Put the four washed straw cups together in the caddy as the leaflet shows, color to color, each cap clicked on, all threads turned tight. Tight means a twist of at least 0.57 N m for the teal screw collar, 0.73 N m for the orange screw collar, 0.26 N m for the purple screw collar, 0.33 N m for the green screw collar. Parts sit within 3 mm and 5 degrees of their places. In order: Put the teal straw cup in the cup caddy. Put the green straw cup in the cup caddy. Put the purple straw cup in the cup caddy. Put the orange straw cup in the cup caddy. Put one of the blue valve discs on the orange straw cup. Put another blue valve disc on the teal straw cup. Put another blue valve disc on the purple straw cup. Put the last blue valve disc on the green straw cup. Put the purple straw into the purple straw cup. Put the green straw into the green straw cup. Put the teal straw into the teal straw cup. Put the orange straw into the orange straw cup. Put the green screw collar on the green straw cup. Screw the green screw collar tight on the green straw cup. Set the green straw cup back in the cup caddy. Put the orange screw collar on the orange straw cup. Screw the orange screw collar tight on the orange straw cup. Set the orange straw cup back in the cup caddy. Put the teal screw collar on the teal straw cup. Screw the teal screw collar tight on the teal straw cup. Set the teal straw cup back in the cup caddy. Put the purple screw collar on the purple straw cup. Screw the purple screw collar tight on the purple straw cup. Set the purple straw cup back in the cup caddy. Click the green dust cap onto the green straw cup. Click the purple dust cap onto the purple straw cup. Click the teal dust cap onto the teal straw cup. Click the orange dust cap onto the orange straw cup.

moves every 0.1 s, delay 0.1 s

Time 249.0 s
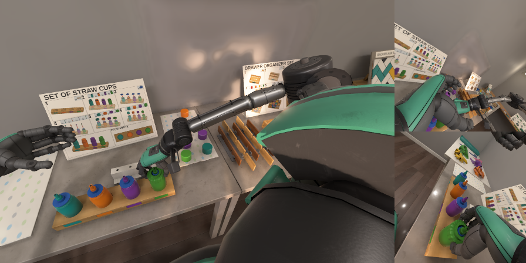C543 R462627333500600502400500496051t516514624i521580626m504580626r487571622l472576609e563543341 L421568313598511513514497401081t515502624i521405625m504405625r488405622l473406608e393571200 E456542

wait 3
Rt500511499i500494499m500495499
Rt501500500i500500501m500499500
Rt500499500i500501500m500501500r500501500l500501500
Rt500499500i500502500m500502500r500502500l500502500
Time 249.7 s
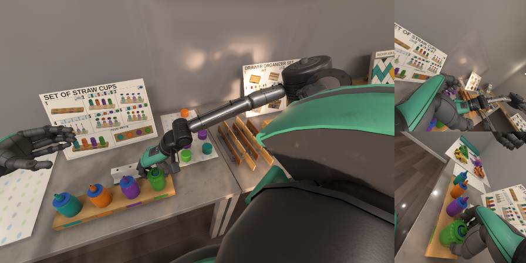C543 R462627333500600502400500496054t516512624i521582626m504581626r487572622l472576609e563543342 L421568313598511513514497401081t515502624i521405625m504405625r488405622l473406608e392571200 E456542

Rt500499500i500502500m500502500r500503500l500503500
Rt500498500i500503500m500503500r500504500l500504500
Rt500493500i500506500m500506500r500511500l500510500
Rt500495500i500503500m500505500r500513500l500510500
hold
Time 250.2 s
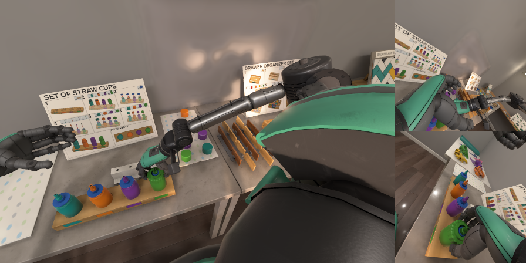C543 R462627333500600502400500496063t515508624i521587626m504586626r487580622l472584609e562543341 L421568313598511513514497401081t515502624i521405625m504405625r488405622l473406608e393571200 E456542

hold
Rm500500499l501501500
hold
hold
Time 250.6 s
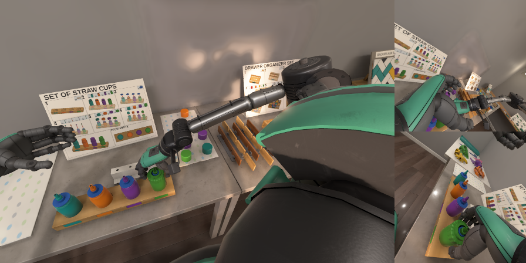C543 R462627333500600502400500496066t515506624i521587626m504587625r487587622l472590609e562543342 L421568313598511513514497401081t515502624i521405625m504405625r488405622l473406608e393571200 E456542

R500493500
R500484500
R500474500
R501468502t500497500i500503499m500503500r500503500l500503499
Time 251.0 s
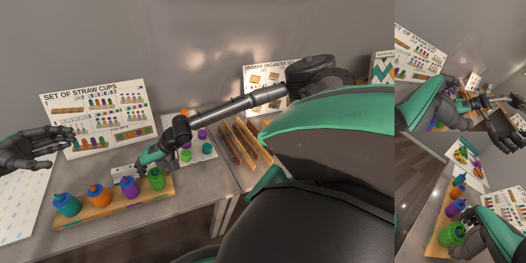C543 R462622333500600502400500496066t515506624i521587626m504587625r487587622l473589609e564542341 L421568313598511513514497401081t515502624i521405625m504405625r488405622l473406608e393571200 E456542

R504471511500504500500t500495500i500505499m500505500r500506500l500505498
R508479523500509500500
R511489534500514500500i500503500
R514498542499517500500
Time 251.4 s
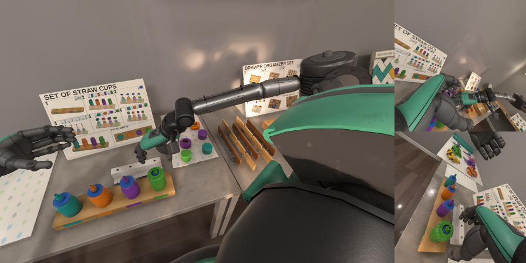C543 R465611340500600503400500505075t515502624i521591625m504592625r487593622l473592608e569539339 L421568313598511513514497401081t515502624i521405625m504405625r488405622l473406608e393571200 E456542

R515503545499518500500
R516505545500518500500
R515506545501518500500
R515506545501519500500
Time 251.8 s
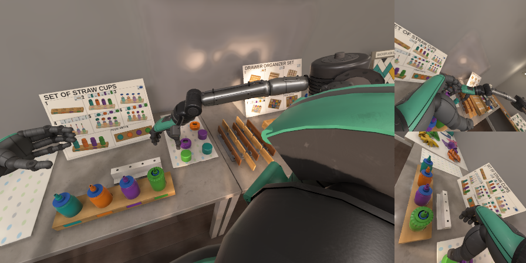C543 R471613359500600501405500532076t515501624i521592625m504592625r487593622l473592608e573539336 L421568313598511513514497401081t515502624i521405625m504405625r488405622l473406608e392571200 E456542

R516507544500519500500
R516508544500518500500e498497502
R515509545500518500500
R514509545501518500500
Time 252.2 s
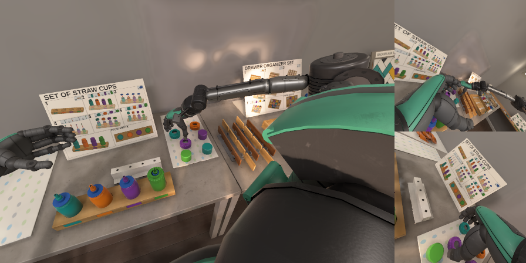C543 R479617381500600500420500560076t515501624i521592625m504592625r487593622l473592608e572539337 L421568313598511513514497401081t515502624i521405625m504405625r488405622l473406608e392571200 E456542

R515511544500518500500
R515511544500518500500
R515513544501518500500
R516515544501518500500
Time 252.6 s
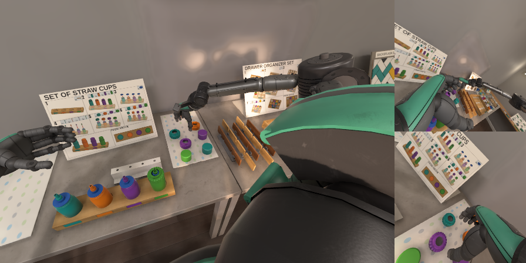C543 R486622401500600500439500580076t515501624i521592625m504592625r487593622l473592608e567541340 L421568313598511513514497401081t515502624i521405625m504405625r488405622l473406608e392571200 E456542

R515516544500518500500
R514518544500518500500
R512520538501516500500e471509509
R510521531501513500500
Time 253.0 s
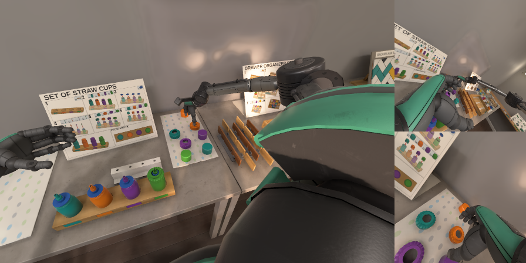C543 R492629418500600499460501592076t515501624i521592625m504592625r487593622l473592608e559544343 L421568313598511513514497401081t515502624i521405625m504405625r488405622l473406608e392571200 E456542

R507518520501508500500
R504516510501504500500
R501509503
hold
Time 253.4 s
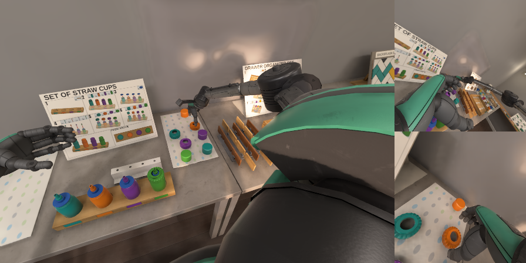C543 R494636425500600500470500595076t515501624i521592625m504592625r487593622l473592608e550548344 L421568313598511513514497401081t515502624i521405625m504405625r488405622l473406608e393571200 E456542

hold
hold
hold
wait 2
R501506501t500503500i500498500m500499500r500497500l499499500
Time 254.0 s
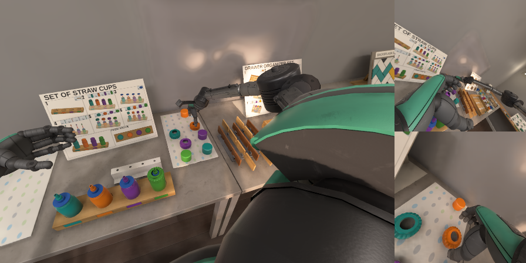C543 R494636425500600500470500595076t515501624i521592625m504592625r487593622l473592608e550548344 L421568313598511513514497401081t515502624i521405625m504405625r488405622l473406608e393571200 E456542

R502513501t500510501i500495501m500497501
R501519500t500504500i500498500m500499500
R501522500t500509500i500495500m500497500
R500519500t500497500i500500499m500499500
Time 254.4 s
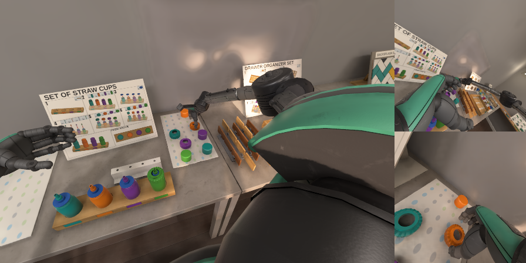C543 R495644426500600500470500595066t515508625i521589625m504590625r487590622l473588610e546553344 L421568313598511513514497401081t515502624i521405625m504405625r488405622l473406608e393571200 E456542

R501514500i500501500
hold
R500502500
R500500500
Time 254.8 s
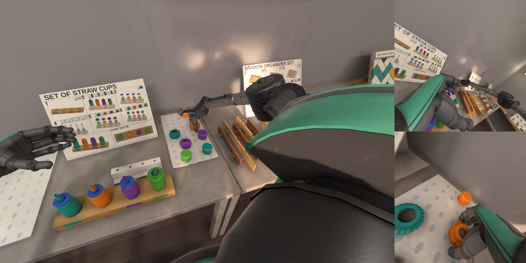C543 R495648426500600500470500595069t515505625i521590625m504589625r487590622l473588610e544555344 L421568313598511513514497401081t515502624i521405625m504405625r488405622l473406608e393571200 E456542

hold
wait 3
Rt500503500i500495500m500495500r500495500l499498500
Rl499498500
Ri500495500m500495500r500495500l499499499
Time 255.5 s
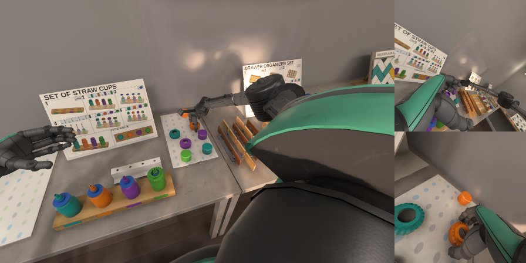C543 R495648426500600500470500595064t515507625i521586625m504586625r487587622l473584611e544555344 L421568313598511513514497401081t515502624i521405625m504405625r488405622l473406608e393571200 E456542

Rt500503500i500495500m500495500r500495500l500502498
Ri500495500m500495500r500495500l499503498
Rt500503500i500495500m500495500r500495500l499505498
Rt500503500i500495500m500495500r500495500l499508498
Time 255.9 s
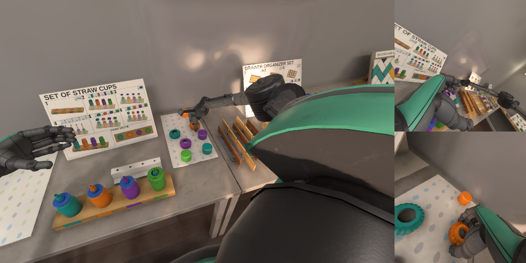C543 R495648426500600500470500595056t515510625i521580625m504580625r487581622l473582611e544555344 L421568313598511513514497401081t515502624i521405625m504405625r488405622l473406608e393571200 E456542

Rt500504500i500495500m500495500r500495500
Rt500499500i500495500m501500500r500495500
Ri500498500m500501500r500495500
Rt500508499i500497499m500497499r500496500
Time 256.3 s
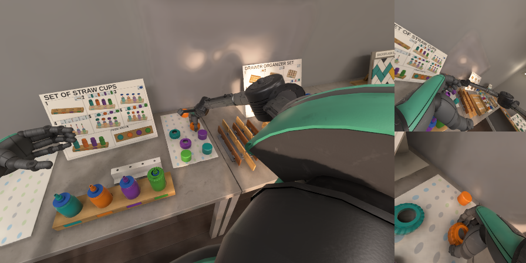C543 R495648426500600500470500595054t515509625i521576626m504579626r487576622l472590609e544555344 L421568313598511513514497401081t515502624i521405625m504405625r488405622l473406608e393571200 E456542

Rt501518498i500494499m500494499
Rt501524496i500490498m500493498l500499500
Rt501521497
Rt501522497i499487498m500490498r500497500
